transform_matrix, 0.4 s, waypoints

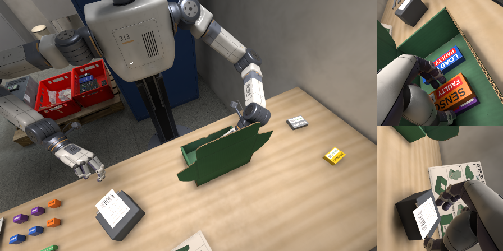R 434 -342 153, 52 -11 -85, 54 81 22, 57, tips 15 11 124, 24 82 125, 7 83 125, -10 40 66, -21 39 59. L 509 156 40, 0 -7 -100, -6 100 -7, 46, tips 15 -14 125, 24 -75 126, 6 -75 127, -10 -43 56, -22 -42 51. Base. Camera 812 -65 726, -58 17 -79, 41 91 -11
right matrix: -0.665 0.536 0.520 0.434 0.569 0.815 -0.113 -0.342 -0.484 0.221 -0.847 0.153; gripper: 0.057; thumb: 0.015 0.011 0.124; index: 0.024 0.082 0.125; middle: 0.007 0.083 0.125; ring: -0.010 0.040 0.066; little: -0.021 0.039 0.059
left matrix: -0.998 -0.056 0.005 0.509 -0.056 0.996 -0.070 0.156 -0.001 -0.070 -0.998 0.040; gripper: 0.046; thumb: 0.015 -0.014 0.125; index: 0.024 -0.075 0.126; middle: 0.006 -0.075 0.127; ring: -0.010 -0.043 0.056; little: -0.022 -0.042 0.051
base: 0.000 0.000 0.000

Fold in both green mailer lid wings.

right index: 0.023 0.082 0.125; ring: -0.010 0.040 0.065
left gripper: 0.059; thumb: 0.015 -0.010 0.125; index: 0.024 -0.084 0.126; middle: 0.006 -0.085 0.125; ring: -0.010 -0.041 0.063; little: -0.021 -0.040 0.057
